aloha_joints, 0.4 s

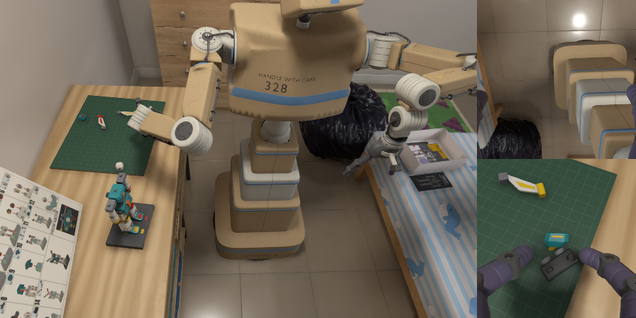R joints 72 4 118 122 44 0 46, -23 -540 866, -67 -19 -72, -27 96 -1, 42, tips 0 -30 146, 0 29 147. L joints 114 32 -100 117 -84 19 -96, 346 221 1026, 0 0 -100, 0 -100 0, 126, tips 0 75 146, 0 -74 147. Torso joints 528. Base. Camera 874 -273 1784, -61 9 -79, 6 100 7
[1.992, 0.560, -1.738, 2.037, -1.462, 0.329, -1.675, 1.00, 0.000, 0.075, 0.146, 0.000, -0.074, 0.147, 1.261, 0.065, 2.052, 2.134, 0.761, 0.006, 0.807, 0.34, 0.000, -0.030, 0.146, 0.000, 0.029, 0.147, 0.528, 0.000, 0.000, 0.000]

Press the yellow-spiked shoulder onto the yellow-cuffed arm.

[1.993, 0.560, -1.738, 2.036, -1.462, 0.329, -1.675, 1.00, 0.000, 0.075, 0.146, 0.000, -0.074, 0.147, 1.214, 0.066, 2.097, 2.060, 0.750, 0.015, 0.875, 0.33, 0.000, -0.030, 0.146, 0.000, 0.029, 0.147, 0.528, 0.000, 0.000, 0.000]
